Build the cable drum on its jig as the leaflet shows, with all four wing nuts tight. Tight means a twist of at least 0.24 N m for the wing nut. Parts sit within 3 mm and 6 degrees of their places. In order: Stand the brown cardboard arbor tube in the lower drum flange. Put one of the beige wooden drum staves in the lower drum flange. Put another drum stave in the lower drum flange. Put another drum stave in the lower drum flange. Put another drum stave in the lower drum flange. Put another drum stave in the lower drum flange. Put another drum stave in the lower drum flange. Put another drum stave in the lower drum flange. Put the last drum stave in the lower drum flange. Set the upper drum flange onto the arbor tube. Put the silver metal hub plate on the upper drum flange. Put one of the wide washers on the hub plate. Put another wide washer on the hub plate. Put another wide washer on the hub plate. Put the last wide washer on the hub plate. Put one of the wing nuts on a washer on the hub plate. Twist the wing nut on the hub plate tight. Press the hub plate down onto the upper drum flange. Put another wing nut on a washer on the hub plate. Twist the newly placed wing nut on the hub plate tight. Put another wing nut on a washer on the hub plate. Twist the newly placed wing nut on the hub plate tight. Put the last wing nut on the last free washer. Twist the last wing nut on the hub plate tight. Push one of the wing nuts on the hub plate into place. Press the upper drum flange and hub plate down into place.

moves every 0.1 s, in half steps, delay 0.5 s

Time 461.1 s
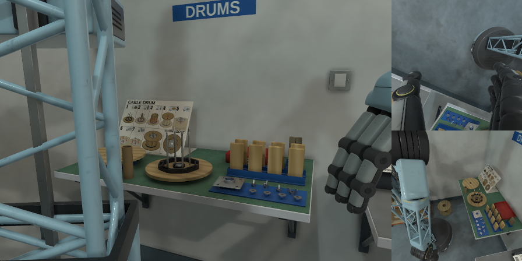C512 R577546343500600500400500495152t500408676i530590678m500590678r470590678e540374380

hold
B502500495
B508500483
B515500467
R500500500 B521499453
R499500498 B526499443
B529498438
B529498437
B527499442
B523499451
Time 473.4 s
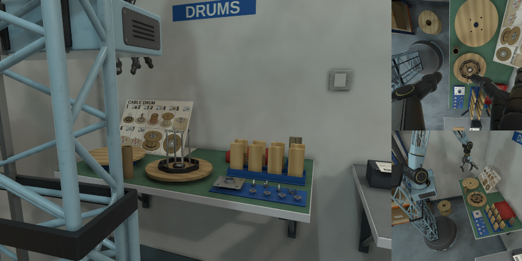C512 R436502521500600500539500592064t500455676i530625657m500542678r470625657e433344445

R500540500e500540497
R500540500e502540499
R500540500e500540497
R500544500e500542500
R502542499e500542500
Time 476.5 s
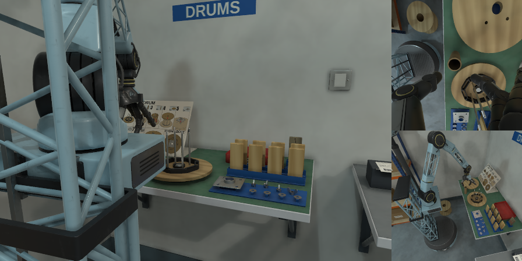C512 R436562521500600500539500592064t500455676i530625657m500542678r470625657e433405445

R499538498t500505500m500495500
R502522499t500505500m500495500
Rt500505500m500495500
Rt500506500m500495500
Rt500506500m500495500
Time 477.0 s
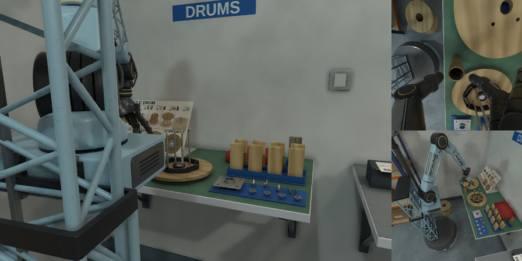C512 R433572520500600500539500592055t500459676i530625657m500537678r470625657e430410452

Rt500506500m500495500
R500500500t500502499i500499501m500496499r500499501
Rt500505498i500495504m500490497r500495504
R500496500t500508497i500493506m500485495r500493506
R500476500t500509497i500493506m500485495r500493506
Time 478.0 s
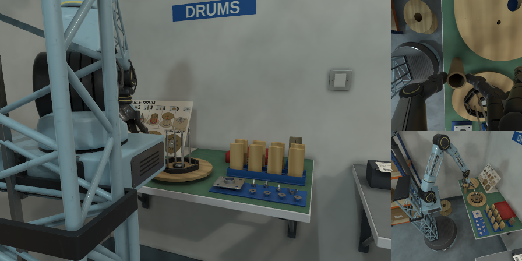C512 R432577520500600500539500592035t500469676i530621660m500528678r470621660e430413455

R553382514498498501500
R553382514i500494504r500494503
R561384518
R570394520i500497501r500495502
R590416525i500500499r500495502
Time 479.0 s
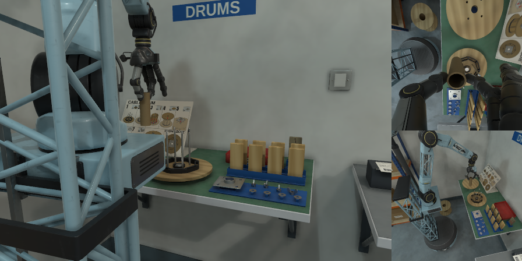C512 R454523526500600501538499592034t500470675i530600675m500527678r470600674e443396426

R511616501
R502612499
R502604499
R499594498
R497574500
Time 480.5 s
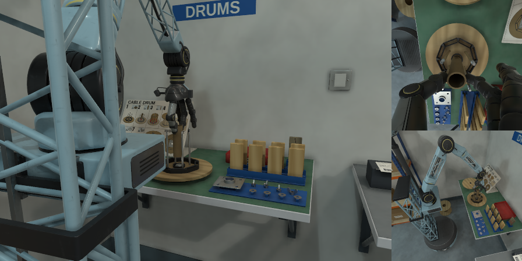C512 R482559533500600500538500592034t500470675i530595677m500527678r470595676e452411455

R500526500502500499500
R500526500
R499524498
R502522499
R500512500
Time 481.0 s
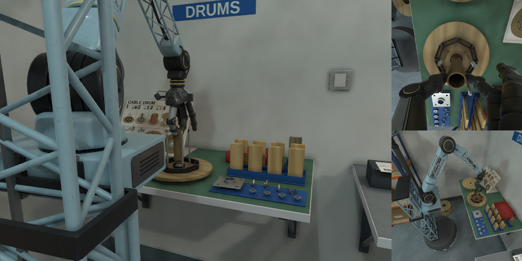C512 R483564534500600501538499592034t500470675i530595677m500527678r470595676e452413458

R500504500
R500502500
hold
Rt500508499m500489497
Rt500499503i500499500m500495500r500499501
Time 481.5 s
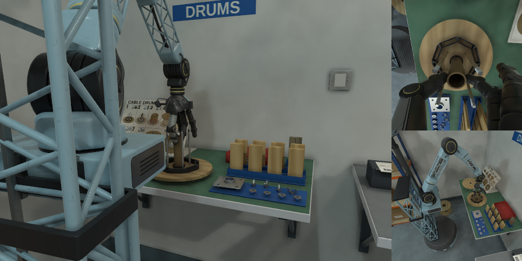C512 R483571533501600501538499592034t500470675i530595677m500527678r470595676e453416462

Rt500476508i500498501m500520506r500498502
Rt500452505i500497501m500543505r500496502
Rt500445497i500497501m500551501
Rt500458493m500537497
Rt500478493m500525494
Rt500490497
Rt500495498
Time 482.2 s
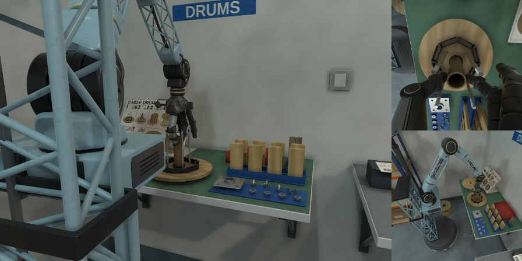C512 R483571533501600502538498592037t500468677i530594677m500528679r470595676e453416462

R500498500t500500499i500498500m500501499r500498500
R500484500t500505499i500494500m500496499r500495500
R500468500t500508500i500491500m500492500r500492500
R502456499t500509500i500490500m500491500r500490500
R503448500t500510500i500490500m500490500r500490500
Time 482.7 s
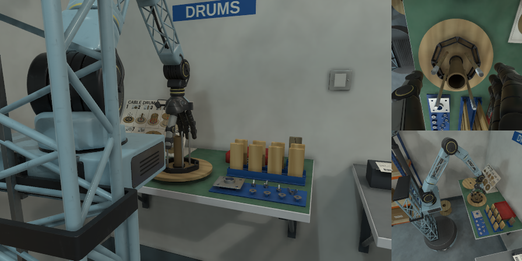C512 R483572533501600501538498592152t500411677i530591678m500586680r470591678e453416462

R504438499t500509500i500490500m500490500r500490500
R510434497t500507500i500490500m500490500r500490500
R533456493500500503500t500506500i500490500m500490500r500490500
R559484490t500506500i500489500m500489500r500490500
R576502489503502503500t500507500i500489500m500489500r500490500
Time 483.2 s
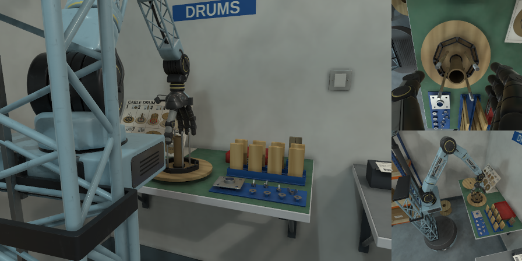C512 R483566533501600502538498592142t500416676i530581678m500582678r470581679e452413458

R580506484504502505500t500508499i500489500m500489500r500490500e538504502
R581510483504500505500t500508499i500489500m500489500r500489500
R581516486504500502500t500509499i500489500m500489500r500489500
R581518485504500502500t500509500i500489500m500489500r500489500
R580516484503500503500t500510500i500488500m500489500r500489500
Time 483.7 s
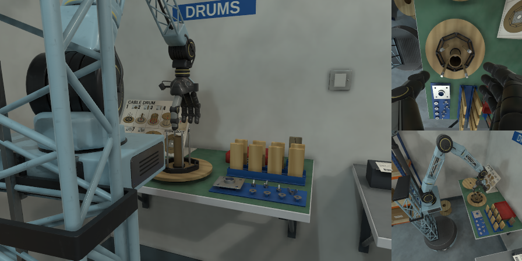C512 R488553532500600502538498592117t500426677i530566678m500567678r470567679e455408451

R580516487503502503500t500511500i500488500m500489500r500489500
R580516487504502502500t500510500i500488500m500488500r500489500
R577516484504500502500t500510500i500489500m500488500r500489500
R573516485504500502500t500510500i500495500m500494500r500488500
R561518489504500502500t500511500i500495500m500495500r500494500
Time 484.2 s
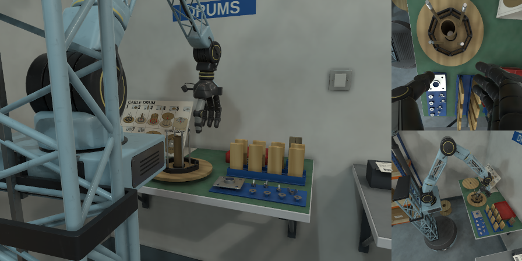C512 R512556528497600505539497592086t500439676i530548678m500548678r470549679e467411452

R546518493t500512500i500496500m500496500r500495500
R533518493501500502500t500512500i500497500
R522518495501502502500t500502499m500497499r500497499
R512512498t500510497i500494498m500493498r500494498
Rt500503500i500499500m500499500r500500499
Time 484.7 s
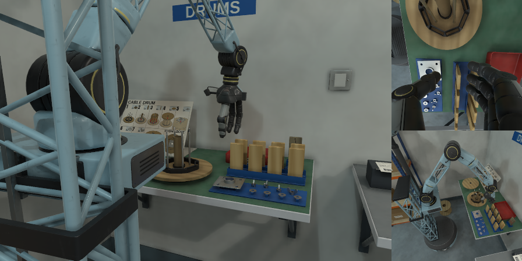C512 R533561524494599508540495592055t500453676i530531678m500532678r470532679e481415454

Rt500504500i500501500r500502500
Ri500501500m500501500r500501500
R500502500t500500501i500499500m500499500r500500501
R500514500500498500500t500503500i500496500m500495500r500496500
R501526502502496499500t500504500r500496500
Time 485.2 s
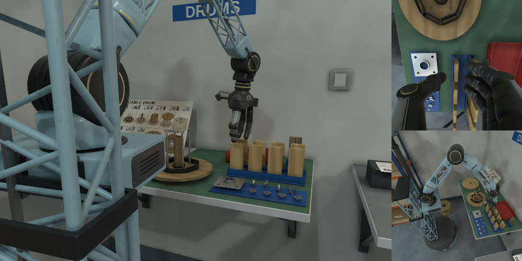C512 R542565523492599509540495591037t500466675i530527678m500526678r470526678e488419455

R503534500t500505500i500496500m500496500r500495500
R502534499t500504500i500496500m500495500r500496500
R500528500t500504500i500496500r500496500
R497522500t500504500i500496500m500495500r500496500
R499512498t500504500i500496500m500495500r500496500
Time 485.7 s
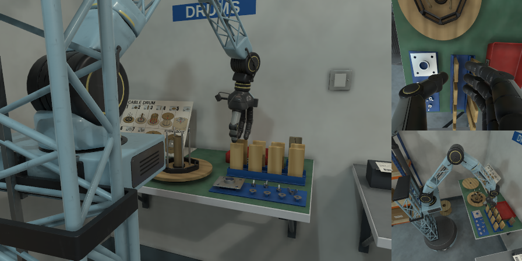C512 R541566523493599509540494592032t500469676i530525678m500525678r470526678e489419455

R500506500t500504500i500496500m500495500r500496500
Rt500504500i500496500m500495500r500496500
Rt500504500i500496500m500495500r500496500
Rt500504500i500496500m500495500r500496500
Rt500504500i500496500m500495500r500496500
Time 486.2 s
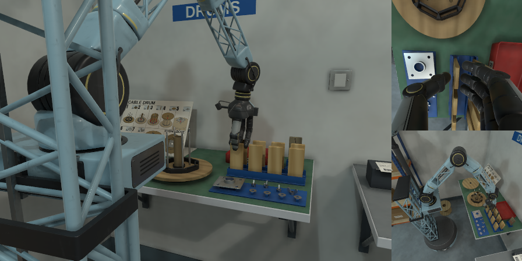C512 R542575523493599510538494592019t500476676i530519678m500518678r470519678e492423458

Rt500499500i500496500m500500499r500496500
Ri500496500m500500499r500495500
Ri500495500
R500496500t500511496i500497498m500494498r500497498
R500478500t500521491i500494496m500489496r500493496
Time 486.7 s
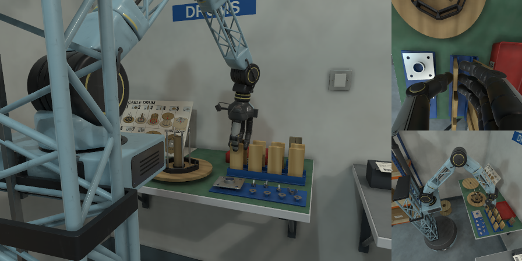C512 R542575523493599510539494592008t500480676i530513678m500511678r470513678e492423458

R497456500500504500500t500528486i500490494m500486494r500489494
R483442495500522500500t500525488i500489495m500486494
R467442488498542501500m500485494
R450460484500562500500
R441482481499576498500e417470496
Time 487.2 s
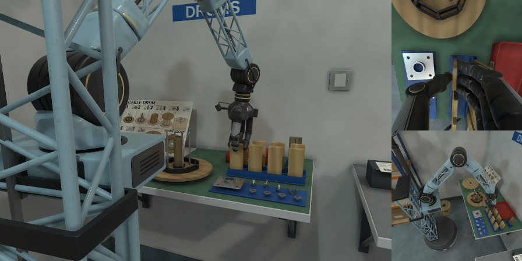C512 R542575523493599510539494592009t500479676i530509678m500511678r470509678e492423458

R439494482497580500500e414480503
R441496484500576500500e419484502
R445496483500572500500
R448494483499570498500
R447496486497568500500
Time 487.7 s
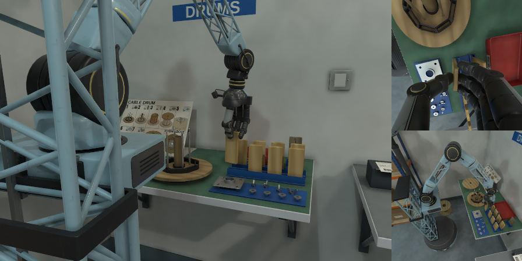C512 R535563521496599512564493577004t500483675i530509677m500510678r470509677e480414453

R449496485500566500500
R450496484500564500500
R452496485499564498500
R450498486497566500500
R449498488497566500500
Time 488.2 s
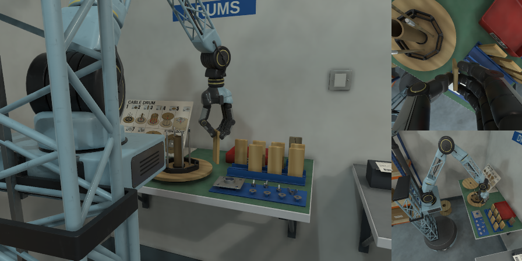C512 R520561516504599512599494516004t500483675i530509677m500510678r470509677e459410453

R449496485500568500500
R447496486500570500500
R446496485499572498500e407526506
R442496483497576500500e401532506
R440496490500578500500
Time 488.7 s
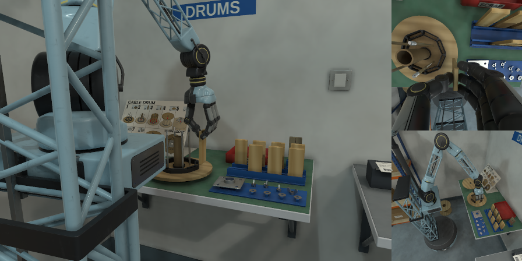C512 R508560512510599508592494461004t500483675i530509677m500510678r470509677e439410453

R444498501500574500500t500523489m500484493r500488495
R459502516498556501500
R478506531498530501500
R494506531498512501500
hold
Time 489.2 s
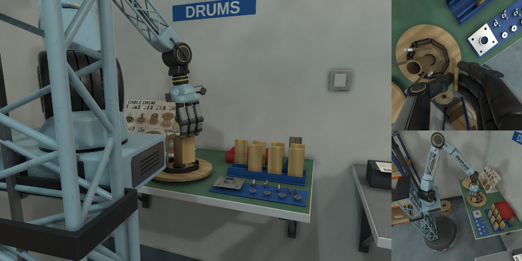C512 R491559508512599499541494409004t500483675i530509677m500510678r470509677e415415453

hold
hold
hold
hold
R499512506
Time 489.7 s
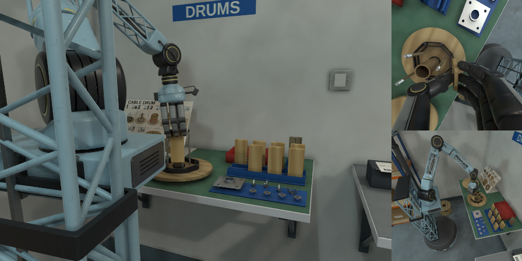C512 R482560512510599494499494400004t500483675i530509677m500510678r470509677e402424457

R499524508497502500500
R499530508
R499528506498502501500
R500526500
R500526500
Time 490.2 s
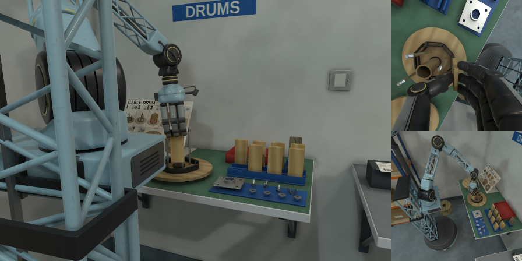C512 R482560512510599493499494400004t500483675i530509677m500510678r470509677e402424458

R500524500
R500520500
R502512499
hold
Rt500523490m500483492
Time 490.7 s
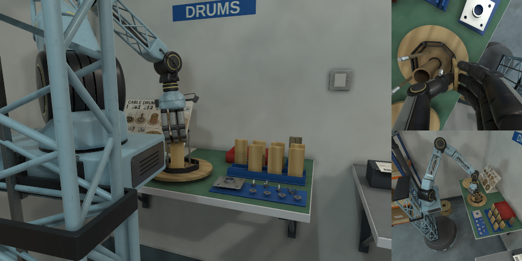C512 R482566514510599492498492400004t500483675i530509677m500510678r470509677e402429463

R500502500
Rt500517493i500492497m500487495r500491496
Rt500506498i500497499m500496499r500497499
Rt500500499i500501500m500501500r500501500
Rt500499500
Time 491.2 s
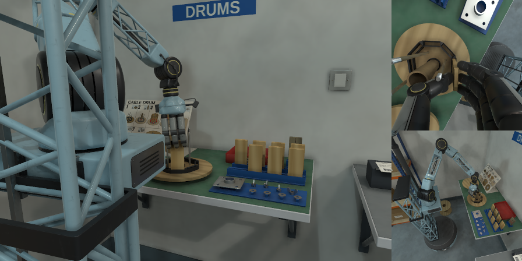C512 R482571514510599492498492400004t500483675i530509677m500510678r470509677e403430466

Ri500501500m500501500r500501500
Rt500499500
Rt500497500i500503500m500503500r500503500
Rt500492500i500510500m500509500r500510500
Rt500488500i500514500m500514500r500515500
Ri500513500m500513500r500514500
Rm500508500
Rt500498500
R500496500t500501500
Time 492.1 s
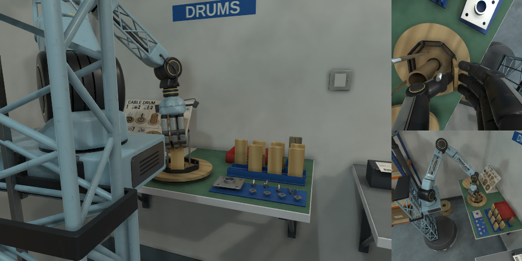C512 R482571514510599492498492400009t500480675i530512677m500513678r470511678e403431466

R496476501t500502501i500501501
R493452504500498500500
R495424507500492500500
R506412511498482501500
R534436516500458503500
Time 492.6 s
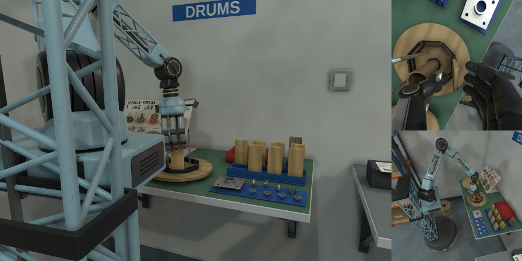C512 R482571514510599492498492400035t500469675i530527677m500527678r470527678e403431466

R562472522499432506500e572468500
R576494526498420507500
R573500526497418505500
R569504524497420505500
R569506524497420505500
